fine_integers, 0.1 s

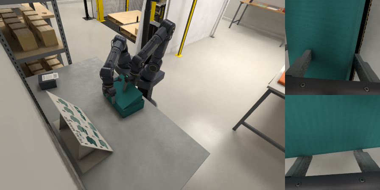R 547 154 71, 3 10 -99, 23 97 10, 79. L 407 210 124, 29 -7 -95, -93 22 -30, 79. Base. Camera 1067 756 885, -61 -39 -69, -61 78 10
54691,15423,7118,3558,31007,1580,7906,40667,20960,12381,-18152,23000,-3529,7947,0,0,0

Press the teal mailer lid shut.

54632,15414,7121,3544,31035,1580,7902,40545,20982,11784,-18105,22908,-3680,7881,1,3,0
